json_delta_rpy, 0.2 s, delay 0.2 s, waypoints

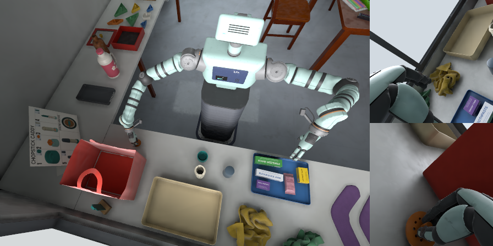R 508 -528 28, 0 0 -100, 95 31 0, 6, tips 14 30 105, 17 49 106, 3 48 105. L 465 341 394, 0 0 -100, -96 29 0, 81, tips 13 10 103, 18 -89 104, 3 -90 105. Base. Camera 789 -21 1183, -39 -17 -91, -24 97 -7

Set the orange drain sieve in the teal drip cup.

{"right": {"position": {"x": 0.7, "y": 20.1, "z": 52.2}, "grip": 0.00, "thumb": {"thumb_x": -3.6, "thumb_y": 2.2, "thumb_z": -0.9}, "index": {"index_x": 1.0, "index_y": -4.2, "index_z": -1.1}, "middle": {"middle_x": 0.8, "middle_y": -3.3, "middle_z": -1.0}}, "left": {"position": {"x": -0.5, "y": 0.4, "z": 0.1}, "rotation": {"roll": 0.0, "pitch": -0.1, "yaw": 0.4}}, "base": {"forward": -0.1, "left": 0.1, "turn_left": 0.0}}
